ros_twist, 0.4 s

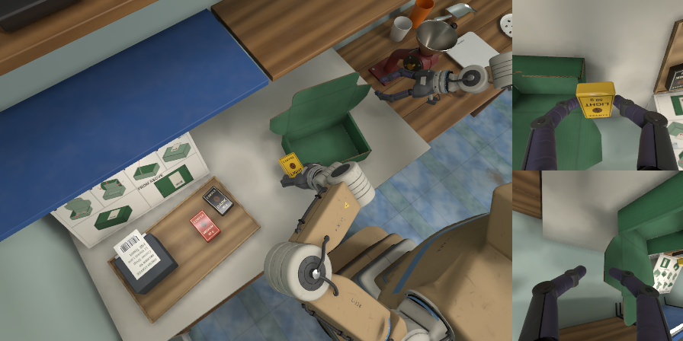R 538 -179 1026, 70 41 -59, -50 87 0, 34, tips 0 -25 146, 0 25 146. L 478 182 973, 49 -6 -87, 13 99 1, 46, tips 0 30 146, 0 -33 146. Base. Camera 249 485 1874, 31 -22 -93, -57 -82 0

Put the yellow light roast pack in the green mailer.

right_twist: {linear: {x: 0.000, y: -0.001, z: 0.000}, angular: {x: 0.00, y: 0.00, z: 0.00}}
right_gripper: {position: 0.034}
right_thumb: {thumb_x: 0.000, thumb_y: 0.000, thumb_z: 0.000}
right_index: {index_x: 0.000, index_y: 0.000, index_z: 0.000}
left_twist: {linear: {x: 0.009, y: -0.243, z: -0.006}, angular: {x: -0.01, y: -0.01, z: -0.12}}
left_gripper: {position: 0.031}
left_thumb: {thumb_x: 0.000, thumb_y: 0.000, thumb_z: 0.000}
left_index: {index_x: 0.000, index_y: 0.000, index_z: 0.000}
cmd_vel: {linear: {x: 0.000, y: 0.000}, angular: {z: 0.000}}
